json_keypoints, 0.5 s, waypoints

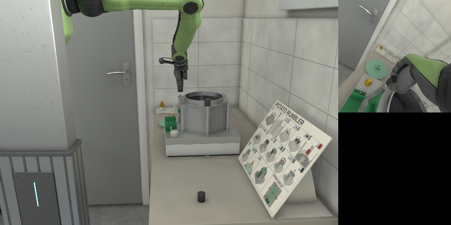R 429 -473 1038, 13 -7 -99, 99 -4 14, 19, tips 15 28 125, 24 62 125, 7 62 125, -10 43 55. Base. Camera -1036 -475 1360, 95 4 -30, 3 -100 -2
{"arm": {"points": [413.5, -465.2, 1156.9, 410.1, -472.4, 1035.6, 448.4, -474.2, 1040.8], "thumb": [14.9, 28.0, 124.5], "index": [24.0, 61.6, 125.1], "middle": [6.5, 61.8, 125.4], "ring": [-10.0, 43.0, 55.4]}, "base": [0.0, 0.0, 0.000]}

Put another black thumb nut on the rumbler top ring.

{"arm": {"points": [412.2, -464.7, 1138.5, 417.2, -472.3, 1018.3, 440.6, -473.4, 1021.6], "thumb": [17.1, 51.2, 116.4], "index": [21.9, 50.0, 121.2], "middle": [5.6, 50.8, 120.4], "ring": [-10.0, 42.2, 56.0]}}
